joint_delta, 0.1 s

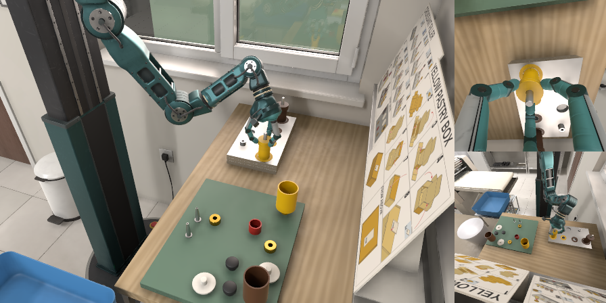R joints -34 23 102 -36 -100 -130, 482 196 118, 3 3 -100, -86 50 -1, 40, tips 0 -29 152, 25 14 152, -24 14 151. Torso joints 740. Base. Camera 793 -720 810, -35 71 -61, 90 44 -1

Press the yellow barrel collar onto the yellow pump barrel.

R501499499500502501485t500519492i477485488m522486488 B500500500
